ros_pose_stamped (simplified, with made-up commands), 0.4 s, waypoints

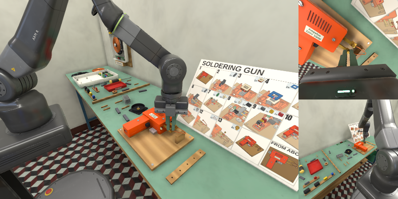R 480 -381 66, 0 0 -100, 65 -76 0, 8. Base. Camera 179 -667 402, 52 72 -47, 79 -61 -5
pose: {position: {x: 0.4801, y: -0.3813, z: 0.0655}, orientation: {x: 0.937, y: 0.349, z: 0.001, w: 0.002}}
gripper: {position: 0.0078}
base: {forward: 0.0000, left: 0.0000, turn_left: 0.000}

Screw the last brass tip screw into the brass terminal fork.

pose: {position: {x: 0.4808, y: -0.3811, z: 0.0655}, orientation: {x: 0.996, y: -0.089, z: -0.001, w: 0.002}}
gripper: {position: 0.0000}
base: {forward: 0.0000, left: 0.0001, turn_left: 0.000}
